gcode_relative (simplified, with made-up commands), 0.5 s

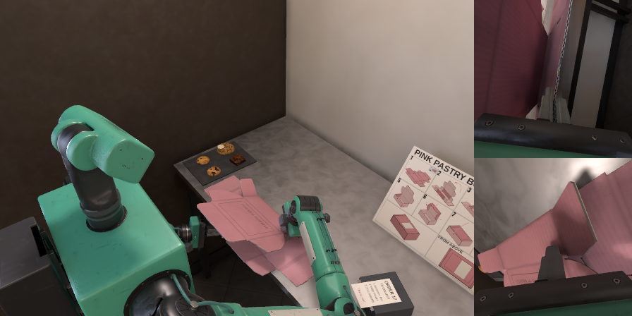R 586 98 44, 0 49 -87, -41 -79 -45, 0. L 429 246 13, 92 -33 -20, -21 0 -98, 3. Base. Camera -16 -638 1083, 41 68 -61, 83 -55 -7

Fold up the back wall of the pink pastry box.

T1 G91 G1 X0.0 Y0.0 Z0.0 A0.0 B0.0 C0.0 S0.4
T2 G91 G1 X0.3 Y0.0 Z-0.2 A0.0 B0.0 C0.0 S0.0
